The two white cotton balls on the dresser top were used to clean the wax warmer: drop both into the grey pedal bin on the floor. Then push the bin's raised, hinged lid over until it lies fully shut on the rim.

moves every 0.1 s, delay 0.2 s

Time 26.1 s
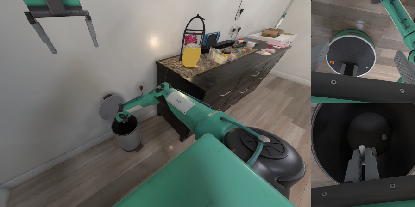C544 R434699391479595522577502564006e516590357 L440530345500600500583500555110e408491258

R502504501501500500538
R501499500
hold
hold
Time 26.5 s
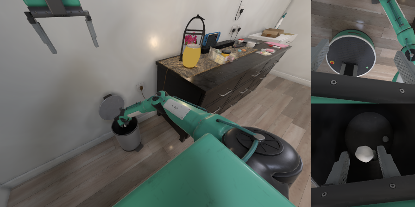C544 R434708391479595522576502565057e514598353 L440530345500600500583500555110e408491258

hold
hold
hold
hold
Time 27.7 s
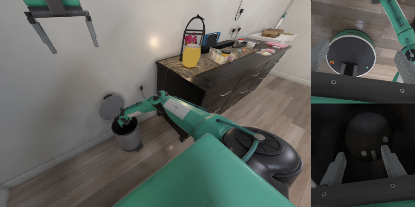C544 R434708392478595522576502564059e514597353 L440530345500600500583500555110e408491258

R500486500500500500460
R500472500500499500460
R499457501502498501460
R498449501503498502472e512464517
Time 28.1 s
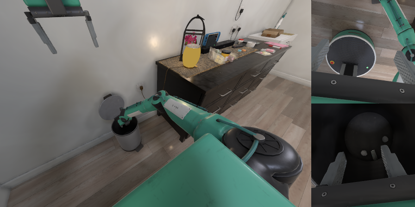C544 R434705392478595522576502565038e516593355 L440531345500600500583500555110e408491258

R496444503504498503500e512461515
R494444504504497503500e510464512
R491445506505496503500e510467508
R488446508505496504500e506471506
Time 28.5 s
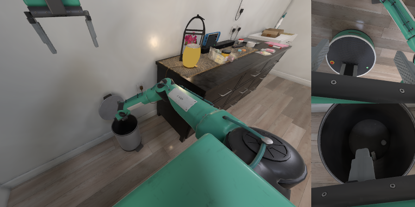C544 R433684393474593526574502567000e522577362 L440530345500600500583500555110e408491258

R484446509505496504500e503472503
R482448510506495504500e499478502
R479449513506496504500e496478500
R477452515505496504500
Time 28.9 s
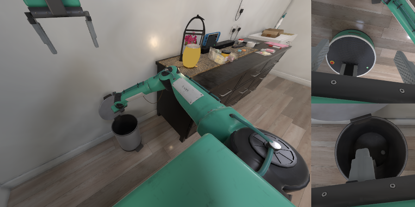C544 R428664396468590530571501571000e524567364 L440531345500600500583500555110e408491258

R473453517505496503500
R471457519504497503500
R466465522503498503500
R464475525503499502500e465509485
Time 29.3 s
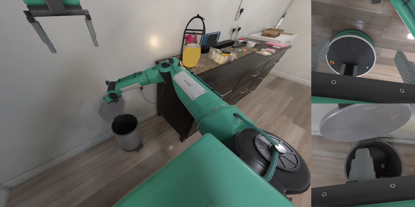C544 R418643403462585535566498575000e522558363 L440530345500600500583500555110e408491258

R468488522502499501500e461513482
R477496517e468516483
R489500508
R497500502
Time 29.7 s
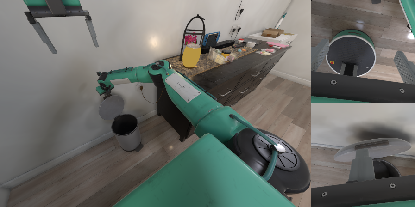C544 R403633414459583537564498577000e506562357 L440531345500600500583500555110e408491258

hold
hold
R500499499
hold
R497503502
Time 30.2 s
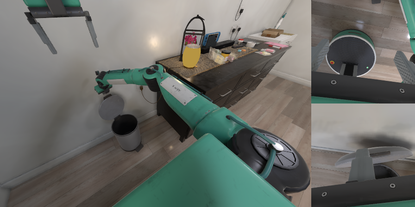C544 R401634415458583537564498577000e505563356 L440531345500600500583500555110e408491258

R491510509
R490517510
R494520506
R497517503
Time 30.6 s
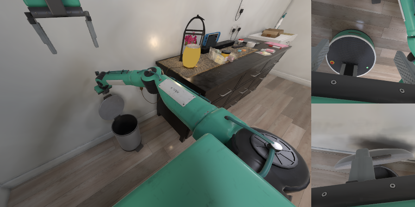C544 R399636418458583537564498577000e501567353 L440531345500600500583500555110e408491258

R498512501
R502506498
R509501492
R518496487
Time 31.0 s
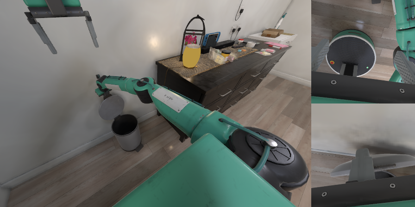C544 R397643420458583537564498577000e494575347 L440531345500600500583500555110e408491258

R526495479e539475527
R532497473e541473525
R537501469e541474521
R538505468
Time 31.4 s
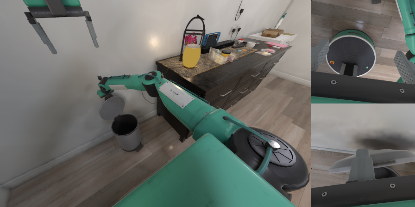C544 R404643413458583538564497577000e510565359 L440531345500600500583500555110e408491258

R538508469
R536512470
R535515471500500499500e525495507
R531516474
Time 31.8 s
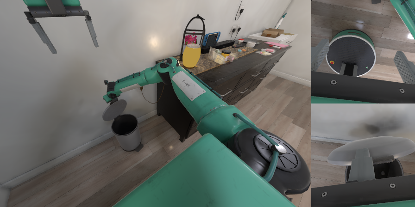C544 R418645402458583538564498577000e523558364 L440530345500600500583500555110e408491258

R524514479
R516510487
R507504494
R501500498
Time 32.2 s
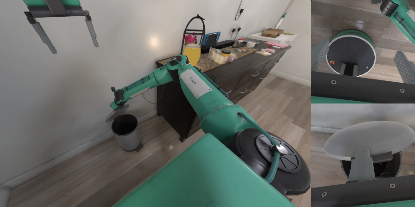C544 R431652391459583538564497577000e534558367 L440530345500600500583500555110e408491258

hold
hold
hold
hold
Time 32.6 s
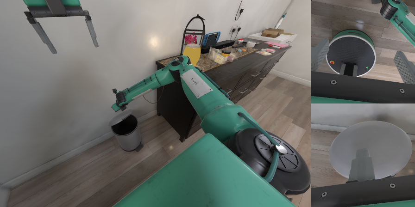C544 R432652390459583538564497577000e534558367 L440530345500600500583500555110e408491258

hold
hold
R501498498500500500540
R507491492500500500540
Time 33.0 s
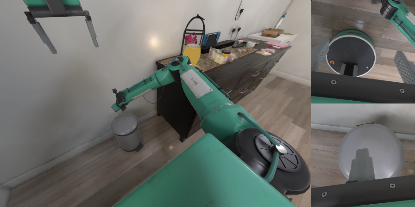C544 R432652390459583538564497577000e534558367 L440530345500600500583500555110e408491258

R514482485500500500540
R522473478500500500540e521481502
R525470475500500500540
R522473478500500500537
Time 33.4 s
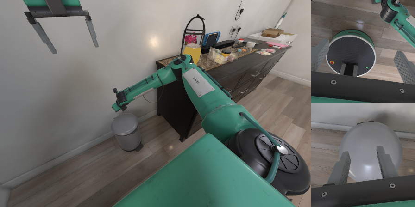C544 R435649387459583538564497577052e538556367 L440530345500600500583500555110e408491258

R516480484
R509489491
R503496496
hold
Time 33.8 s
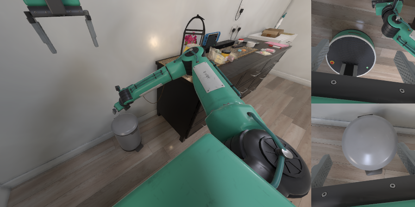C544 R444638379458583538564498577110e548548368 L440530345500600500583500555110e408491258

hold
hold
hold
hold
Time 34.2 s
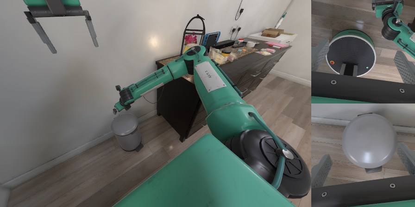C544 R445637378458583537564498577110e549548367 L440530345500600500583500555110e408491258

hold
hold
hold
hold
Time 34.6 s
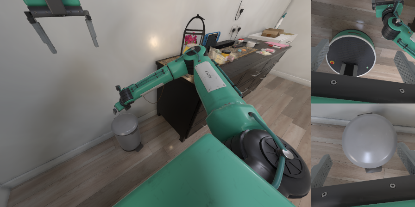C544 R445637378458583537564498577110e549548367 L440530345500600500583500555110e408491258

done
